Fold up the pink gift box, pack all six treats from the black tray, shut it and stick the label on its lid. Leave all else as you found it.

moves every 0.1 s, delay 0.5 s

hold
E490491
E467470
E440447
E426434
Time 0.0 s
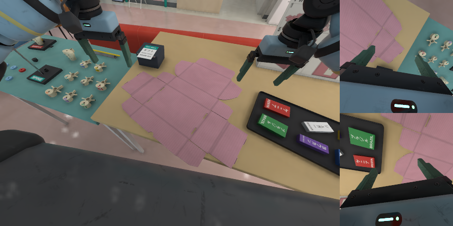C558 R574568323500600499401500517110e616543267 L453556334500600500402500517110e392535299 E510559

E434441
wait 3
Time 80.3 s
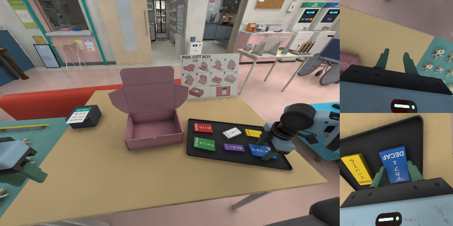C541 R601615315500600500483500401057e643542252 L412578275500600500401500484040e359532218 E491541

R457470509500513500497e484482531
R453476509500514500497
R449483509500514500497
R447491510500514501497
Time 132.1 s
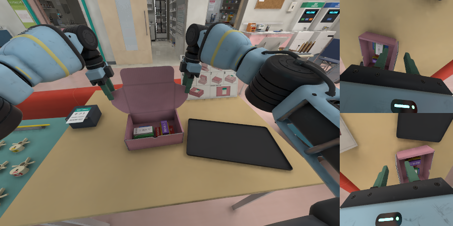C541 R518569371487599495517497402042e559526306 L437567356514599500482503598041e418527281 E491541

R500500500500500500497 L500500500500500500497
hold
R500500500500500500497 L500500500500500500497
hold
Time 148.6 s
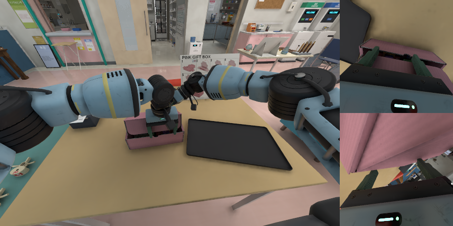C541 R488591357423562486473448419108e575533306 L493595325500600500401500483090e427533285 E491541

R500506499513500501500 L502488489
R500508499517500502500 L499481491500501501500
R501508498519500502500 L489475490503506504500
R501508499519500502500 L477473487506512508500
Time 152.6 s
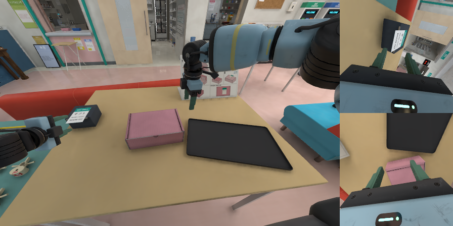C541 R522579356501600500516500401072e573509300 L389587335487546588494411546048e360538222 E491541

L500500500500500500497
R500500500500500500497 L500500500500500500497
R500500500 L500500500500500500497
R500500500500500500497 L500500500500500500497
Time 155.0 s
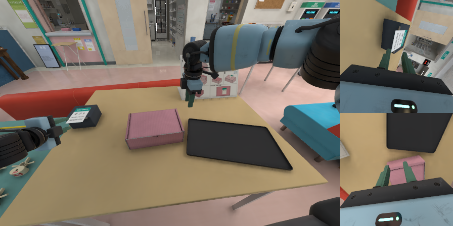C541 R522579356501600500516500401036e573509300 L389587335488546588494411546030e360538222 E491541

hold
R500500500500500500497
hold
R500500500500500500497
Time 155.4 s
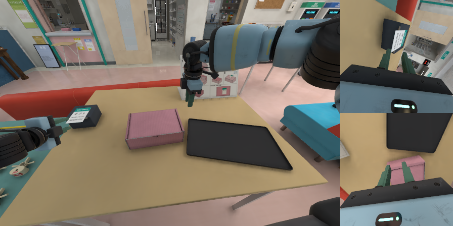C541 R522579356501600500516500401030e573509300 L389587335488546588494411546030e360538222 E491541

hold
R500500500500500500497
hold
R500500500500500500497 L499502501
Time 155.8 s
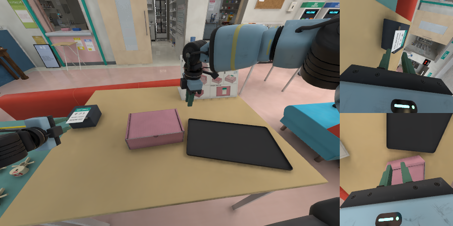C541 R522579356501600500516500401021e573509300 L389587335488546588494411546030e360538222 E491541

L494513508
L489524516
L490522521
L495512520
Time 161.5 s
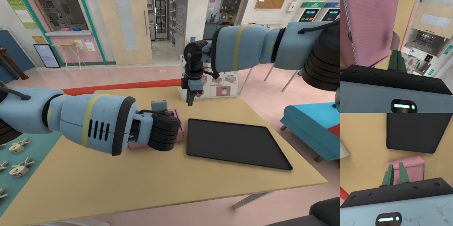C541 R523579356500600500517500401015e575510300 L489574339485547587492412546000e423527283 E491541

R445511504 L500524498
R447510504500501499500 L500525495
R448509504 L502523493e505510502
R450511503 L502521493
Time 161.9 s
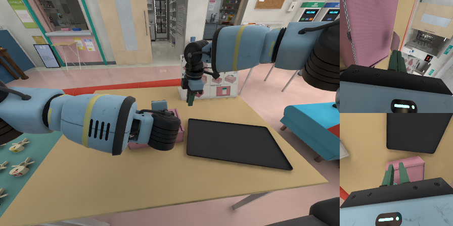C541 R520579357499600500517500401015e572511301 L489576339485547587492412546000e423528283 E491541

R462523496 L501518495
R477534490 L500516496
R491528493500501501500 L500509497
R498517497
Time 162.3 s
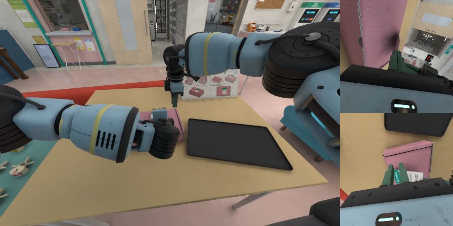C541 R500583358501600500516500401015e549519302 L489585338486547587493412546000e424534284 E491541

R501509501
R500506500 L501502499498500500514
R500505500
hold
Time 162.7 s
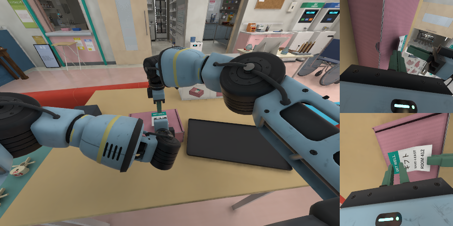C541 R486594356501600500516500401015e539527302 L490592336486546588493411546000e425538284 E491541

hold
L501502498
L501498495
L502494490
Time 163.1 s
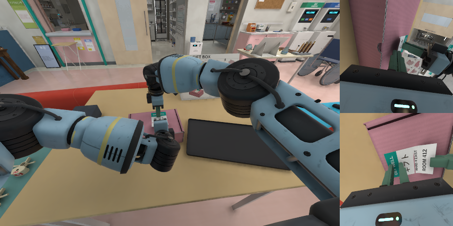C541 R485597356500600500515500401015e540528302 L490592336486546588493411546008e425538285 E491541

L504492477
L505494466e505497501
L507501459e511501502
L507510462e514507503
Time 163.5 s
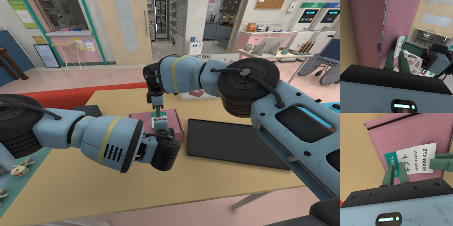C541 R485597356500600500515500401015e539528302 L490592336486547587493411546014e425537285 E491541

L503524480
L500533500
L497525515
R500505498 L497512519
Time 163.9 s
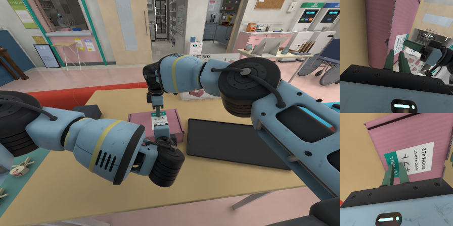C541 R485596356500600500515500401015e540528302 L492590320487547587493412547014e427536285 E491541

R502505489497499499500 L497504514
R503505478494499499500
R504505470491500499497 L499501502
R505505468490500499500e510490501
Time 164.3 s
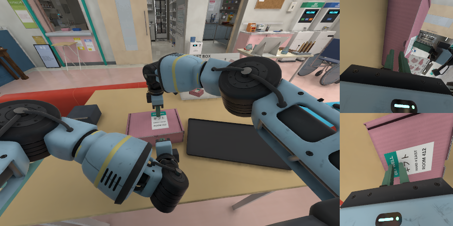C541 R485596356500600500515500401015e540527302 L492599319486547587493412546014e430543285 E491541

R504505467490500498500e510492500
R504505468491500498500e510495501
R504505469491500499500
R505505470491499499500
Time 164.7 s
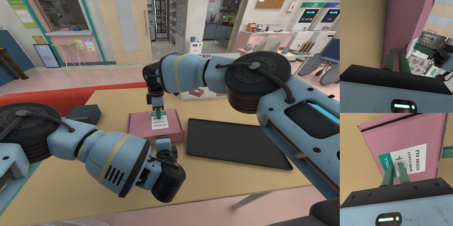C541 R487596349501600496515496401014e544524303 L492600322486547587493412546014e429543285 E491541

R503505478493499499500
hold
hold
hold
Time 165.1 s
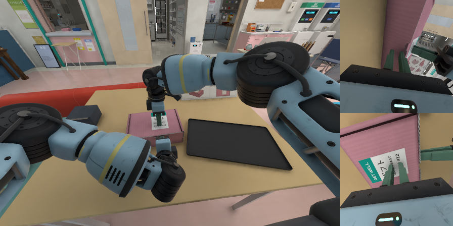C541 R488596338502599486515486402014e548521303 L492601322486547587493412546014e430543285 E491541

R505484497500500500500 L500499489493500499500
R513464497502500500540 L499497476486500498540
R528460497505500501540 L494492470483500497540e483490497
R541472494505500501540 L489490472482500497540
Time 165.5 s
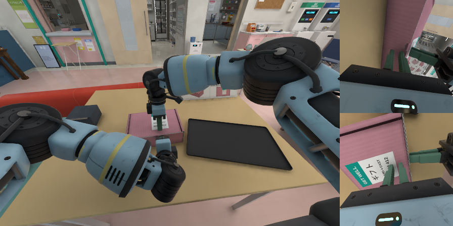C541 R489596333503598482515482403014e550520303 L492601322486547587493412546014e430543285 E491541

R549482493505500501540 L485488476482500497540
R551487493505500501540e556488490 L482486478483500497540
R551488492505500500534e557495488 L480485477483500497529
R551487491505500500500e558502486 L481486478484500498500
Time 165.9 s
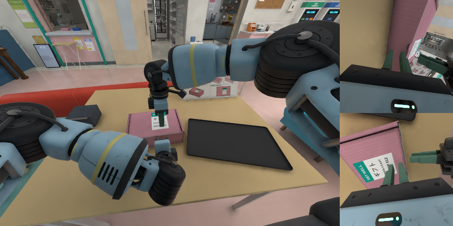C541 R495585332502599486515485402027e558511301 L491599314488561578490421560033e425541285 E491541

R552487492505500500500e558509484 L488491487490500499500
R549489493504500500500e553513483 L496497496
R530494496502500500500e531507488 L500500500499500500500
R510498498501500500500
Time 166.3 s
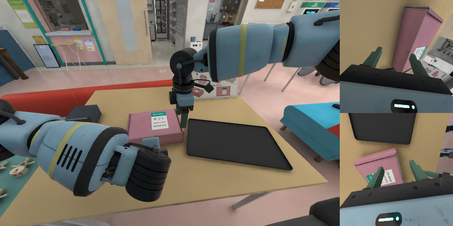C541 R517579328501600494515493401085e582504296 L483594304491579560487439578090e412537281 E491541

hold
hold
hold
hold
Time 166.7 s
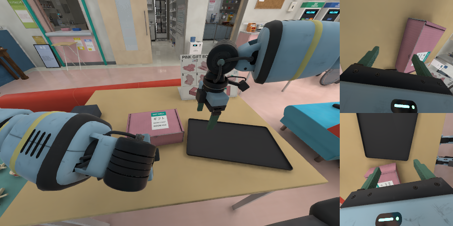C541 R535574326500600500515500401090e603508290 L480591300492585553487447584091e407535279 E491541

hold
hold
hold
hold
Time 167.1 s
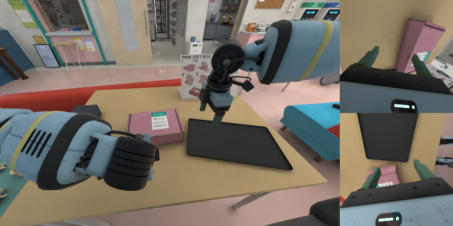C541 R536574325500600500515500401090e603508290 L480591300492585553487447584091e408535279 E491541

hold
hold
hold
hold
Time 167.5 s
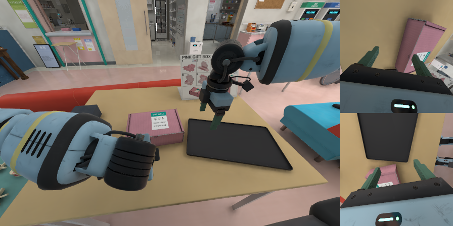C541 R536574325500600500515500401090e603508290 L480591301492585553487447584091e408535279 E491541

hold
hold
hold
hold
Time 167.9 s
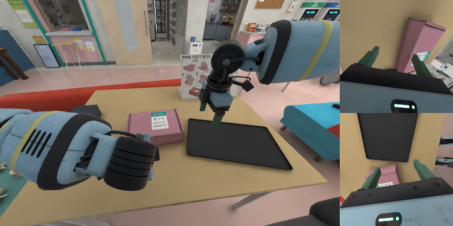C541 R536574325500600500515500401090e603508290 L480591301492585553487447584091e408535279 E491541

done
